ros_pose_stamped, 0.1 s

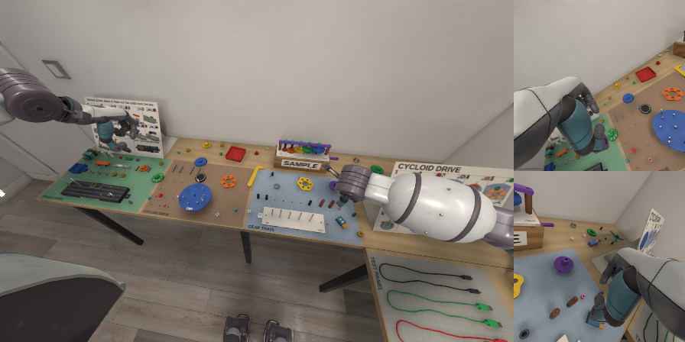R 533 -307 92, -1 0 -100, 53 -85 0, 14, tips 24 33 133, 26 80 135, 8 54 92. L 518 525 314, 0 1 -100, -100 0 0, 15, tips 24 -32 133, 26 -81 135, 8 -54 93. Base. Head 9 50. Camera 124 11 710, 64 10 -76, 15 -99 0
right_pose: {position: {x: 0.5326, y: -0.3066, z: 0.0919}, orientation: {x: -0.961, y: -0.276, z: 0.003, w: 0.001}}
right_gripper: {position: 0.0141}
right_thumb: {thumb_x: 0.0240, thumb_y: 0.0328, thumb_z: 0.1328}
right_index: {index_x: 0.0259, index_y: 0.0803, index_z: 0.1350}
right_middle: {middle_x: 0.0082, middle_y: 0.0544, middle_z: 0.0924}
left_pose: {position: {x: 0.5176, y: 0.5254, z: 0.3144}, orientation: {x: -0.708, y: 0.706, z: 0.003, w: 0.004}}
left_gripper: {position: 0.0148}
left_thumb: {thumb_x: 0.0240, thumb_y: -0.0324, thumb_z: 0.1333}
left_index: {index_x: 0.0259, index_y: -0.0810, index_z: 0.1352}
left_middle: {middle_x: 0.0084, middle_y: -0.0542, middle_z: 0.0925}
base: {forward: 0.0000, left: 0.0000, turn_left: 0.000}
head: {pan: 0.149, tilt: 0.869}

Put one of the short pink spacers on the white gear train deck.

right_pose: {position: {x: 0.5317, y: -0.3078, z: 0.0679}, orientation: {x: -0.964, y: -0.266, z: 0.005, w: -0.001}}
right_gripper: {position: 0.0121}
right_thumb: {thumb_x: 0.0238, thumb_y: 0.0347, thumb_z: 0.1331}
right_index: {index_x: 0.0259, index_y: 0.0793, index_z: 0.1350}
right_middle: {middle_x: 0.0092, middle_y: 0.0544, middle_z: 0.0930}
left_pose: {position: {x: 0.4961, y: 0.5544, z: 0.2694}, orientation: {x: -0.709, y: 0.705, z: 0.001, w: 0.003}}
left_gripper: {position: 0.0121}
left_thumb: {thumb_x: 0.0240, thumb_y: -0.0354, thumb_z: 0.1323}
left_index: {index_x: 0.0259, index_y: -0.0790, index_z: 0.1342}
left_middle: {middle_x: 0.0084, middle_y: -0.0542, middle_z: 0.0915}
